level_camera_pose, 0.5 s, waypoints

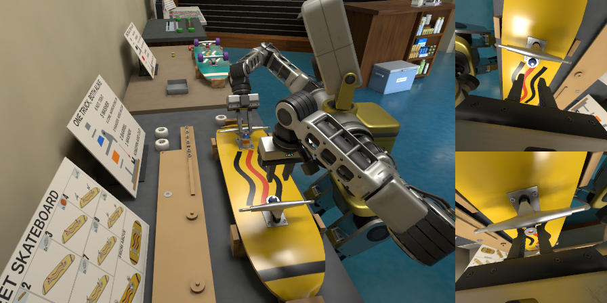R 59 507 900, 9 81 -58, 99 0 16, 24. L 118 441 553, -4 96 26, -99 0 -16, 29. Base. Camera 645, 0 56 83, 100 1 0
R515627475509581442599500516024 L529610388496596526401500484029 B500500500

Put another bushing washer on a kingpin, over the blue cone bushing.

R515627475510579439599501516000 L530610388496596526401500484029
